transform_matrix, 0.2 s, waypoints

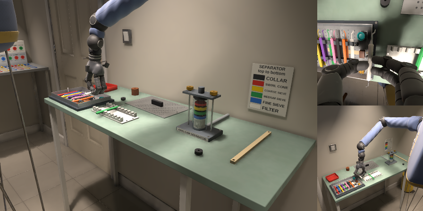R 690 -159 925, 9 14 -99, -59 -79 -16, 4, tips 0 -15 158, 15 12 160, -15 12 160. Base. Camera -481 -652 1267, 94 12 -32, 13 -99 0
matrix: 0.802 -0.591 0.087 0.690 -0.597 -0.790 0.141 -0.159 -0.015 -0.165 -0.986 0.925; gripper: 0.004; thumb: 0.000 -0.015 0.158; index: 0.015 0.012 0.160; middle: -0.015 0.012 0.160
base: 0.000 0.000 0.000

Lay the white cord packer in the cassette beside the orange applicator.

matrix: 0.802 -0.595 0.061 0.723 -0.598 -0.796 0.098 -0.116 -0.009 -0.115 -0.993 0.917; gripper: 0.000; thumb: 0.000 -0.011 0.156; index: 0.015 0.010 0.158; middle: -0.015 0.010 0.158
